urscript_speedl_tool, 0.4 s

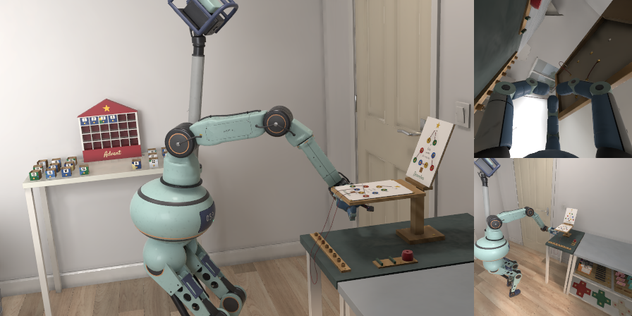R 340 603 1732, -1 -12 -99, 0 -99 12, 13, tips 0 -15 133, 13 7 133, -13 7 133. Base. Camera 1517, -2 24 97, 100 7 0

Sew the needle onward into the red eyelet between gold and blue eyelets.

speedl(in_tool([-0.046, 0.128, -0.089, 0.78, 0.00, -0.01]), a=5)
rq_move(230)
set_thumb([0.000, 0.000, 0.000])
set_index([0.000, 0.000, 0.000])
set_middle([0.000, 0.000, 0.000])
set_base([0.000, 0.000, 0.000])
